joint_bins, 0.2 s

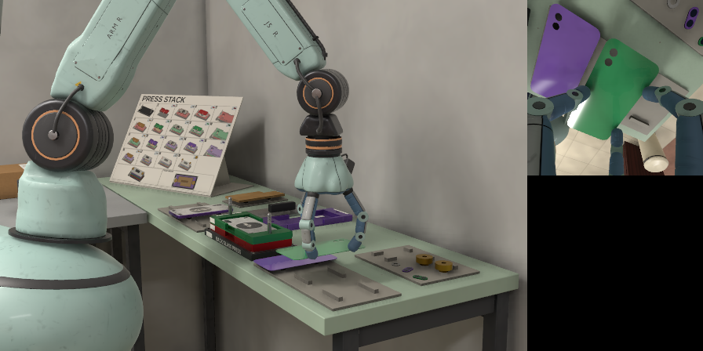R joints 57 18 120 15 37 44, 206 -347 67, 1 0 -100, -39 -92 0, 75, tips 0 -44 147, 39 25 147, -39 26 147. Torso joints 206. Base. Camera -693 -953 374, 76 62 -17, 63 -78 -2

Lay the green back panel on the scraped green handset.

128 127 128 128 129 128 109 128 128 128 128 128 128 128 128 128 128 128 128 128
